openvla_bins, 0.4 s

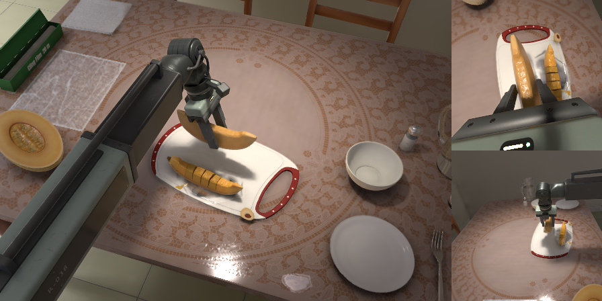R -20 -37 1158, 27 70 66, -40 71 -59, 49. Camera 981, 3 -63 -78

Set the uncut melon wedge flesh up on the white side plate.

131 131 127 128 128 128 108
